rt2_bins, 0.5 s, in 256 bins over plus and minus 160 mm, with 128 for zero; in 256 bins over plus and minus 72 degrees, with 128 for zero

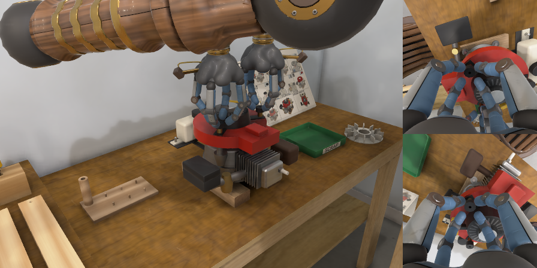R 583 -94 993, 0 0 -100, 10 100 0, 34, tips 0 -27 179, 27 0 178, 0 27 179, -27 0 179. L 556 68 994, 0 0 -100, 77 63 0, 34, tips 0 27 178, 27 0 179, 0 -27 178, -27 0 178. Base. Camera -173 508 1373, 79 -41 -45, -48 -88 -4

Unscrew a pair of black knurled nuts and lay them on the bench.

0 128 128 127 128 128 39 211 128 128 128 128 128 128 128 128 128 128 128 128 128 128 127 128 128 40 210 128 128 128 128 128 128 128 128 128 128 128 128 128 128 128
